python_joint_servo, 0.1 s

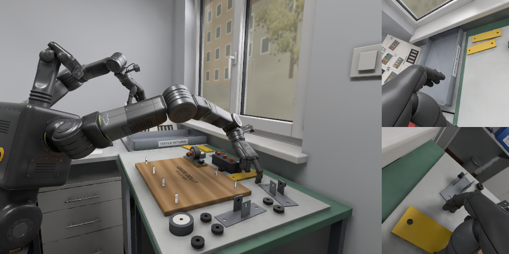R joints -39 132 19 56 100 -86 117, 522 -648 25, -1 -1 -100, -55 -83 1, 86, tips 15 -4 124, 24 94 126, 6 99 124, -10 40 66, -21 39 60. L joints 146 4 -84 83 91 -96 80, 497 -86 278, 0 0 -100, -100 0 0, 96, tips 15 12 123, 21 -106 124, 4 -106 125, -13 -107 122, -28 -104 102. Torso joints 104. Base. Camera -259 -816 335, 86 48 -15, 49 -87 2
right.servo_j([-0.673, 2.295, 0.334, 0.985, 1.737, -1.497, 2.040])
right.gripper.move(0.086)
right.move_thumb(0.015, -0.004, 0.124)
right.move_index(0.024, 0.094, 0.126)
right.move_middle(0.006, 0.099, 0.124)
right.move_ring(-0.010, 0.040, 0.066)
right.move_little(-0.021, 0.039, 0.060)
left.servo_j([2.542, 0.061, -1.469, 1.451, 1.581, -1.677, 1.393])
left.gripper.move(0.096)
left.move_thumb(0.015, 0.012, 0.123)
left.move_index(0.021, -0.106, 0.124)
left.move_middle(0.004, -0.106, 0.125)
left.move_ring(-0.013, -0.107, 0.122)
left.move_little(-0.028, -0.104, 0.102)
torso.move(0.104)
base.move(0.000, 0.000, 0.000)

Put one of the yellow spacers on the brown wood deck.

right.servo_j([-0.674, 2.291, 0.337, 0.985, 1.741, -1.493, 2.038])
right.gripper.move(0.064)
right.move_thumb(0.015, 0.008, 0.124)
right.move_index(0.024, 0.083, 0.126)
right.move_middle(0.006, 0.086, 0.125)
left.servo_j([2.543, 0.060, -1.469, 1.449, 1.582, -1.677, 1.391])
